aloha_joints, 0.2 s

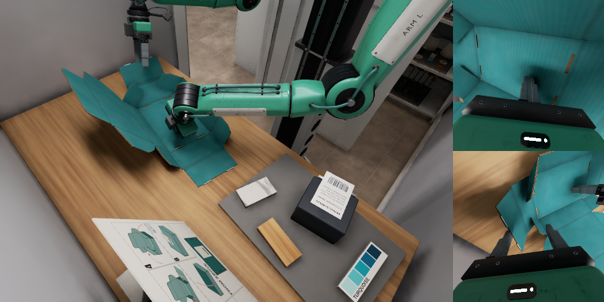R joints -16 8 26 110 37 -87 -6, 383 -392 125, 31 30 -90, 18 92 36, 74. L joints 19 -2 -55 66 35 -63 36, 428 -150 15, -6 -43 -90, 13 89 -44, 0. Torso joints 902. Base. Camera 736 354 642, -46 -42 -78, -72 69 6
[0.330, -0.040, -0.960, 1.156, 0.615, -1.093, 0.626, 0.00, -0.285, 0.143, 0.452, 1.921, 0.650, -1.519, -0.109, 0.67, 0.902, 0.000, 0.000, 0.000]

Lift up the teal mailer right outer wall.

[0.327, -0.055, -0.966, 1.096, 0.615, -1.067, 0.610, 0.00, -0.259, 0.136, 0.379, 1.978, 0.590, -1.614, -0.065, 0.54, 0.902, 0.000, 0.000, 0.000]
